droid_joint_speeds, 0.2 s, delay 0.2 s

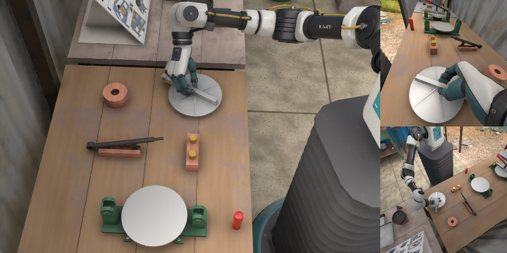R joints 22 49 82 90 -95 -36, 424 -391 37, -32 30 -90, 69 73 0, 10, tips 15 35 124, 23 60 125, 7 59 125, -10 40 60, -21 40 54. Torso joints 329. Base. Camera 646 508 1148, -14 -56 -82, -98 22 1

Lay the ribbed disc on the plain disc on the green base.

[0.11, 0.24, 0.22, 0.26, -0.07, 0.30, 1.00, 0.000, 0.000, 0.000, 0.000, 0.000, 0.000, 0.000, 0.000, 0.000, 0.000, 0.003, -0.007, -0.002, 0.004, -0.009, 0.000, 0.000, 0.000, 0.00]
